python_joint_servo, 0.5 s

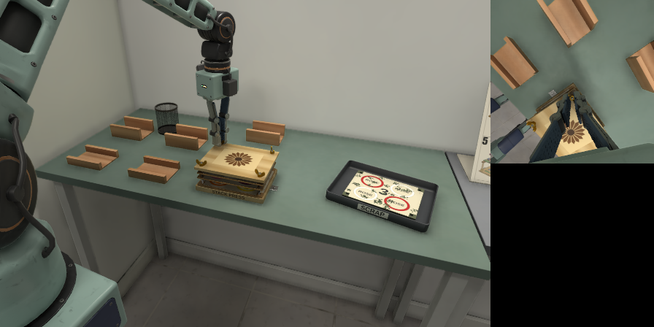R joints -26 49 -37 79 31 62 88, 614 36 91, 0 0 -100, 97 -25 0, 10. Torso joints 302. Base. Camera -83 -358 478, 79 36 -51, 42 -91 1
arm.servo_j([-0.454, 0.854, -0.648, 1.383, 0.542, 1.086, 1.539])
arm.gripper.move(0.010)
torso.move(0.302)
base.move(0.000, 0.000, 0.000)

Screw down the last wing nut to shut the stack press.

arm.servo_j([-0.463, 0.859, -0.664, 1.383, 0.556, 1.090, 1.618])
arm.gripper.move(0.023)
